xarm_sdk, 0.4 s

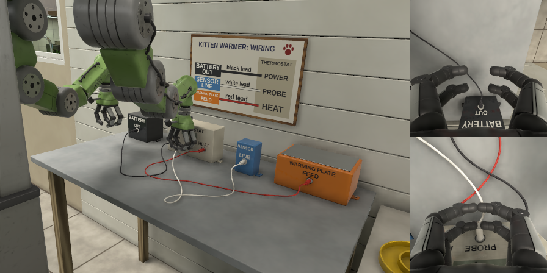R 578 54 41, -6 0 -100, 5 100 0, 0, tips 18 -8 129, 18 5 129, -18 10 128, -18 -10 128. L 472 361 102, 1 0 -100, 7 100 0, 34, tips 18 25 130, 18 -25 131, -18 -25 131, -18 25 131. Base. Camera -308 -681 466, 78 55 -30, 58 -81 5
right.set_servo_cartesian([577.9, 54.1, 40.8, 179.9, -3.6, 176.9])
right.set_gripper_position(0)
right.move_thumb(18.4, -8.1, 128.7)
right.move_index(18.4, 5.4, 128.8)
right.move_middle(-18.4, 10.0, 128.4)
right.move_ring(-18.4, -9.8, 128.2)
left.set_servo_cartesian([471.8, 361.1, 101.6, -179.8, 0.4, 176.3])
left.set_gripper_position(231)
left.move_thumb(18.4, 25.2, 130.3)
left.move_index(18.4, -25.0, 130.5)
left.move_middle(-18.4, -25.4, 130.6)
left.move_ring(-18.4, 25.2, 130.8)
base.move(0.0, 0.0, 0.0)

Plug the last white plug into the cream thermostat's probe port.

right.set_servo_cartesian([579.8, 53.3, 49.0, 180.0, -3.5, 176.9])
right.set_gripper_position(231)
right.move_thumb(18.4, -25.4, 132.3)
right.move_index(18.4, 25.5, 131.0)
right.move_middle(-18.4, 25.6, 130.6)
right.move_ring(-18.4, -25.7, 130.4)
left.set_servo_cartesian([471.4, 361.0, 101.8, -179.9, 0.5, 176.2])
left.set_gripper_position(229)
left.move_index(18.4, -24.7, 131.1)
left.move_middle(-18.4, -26.0, 130.9)
left.move_ring(-18.4, 24.9, 130.7)
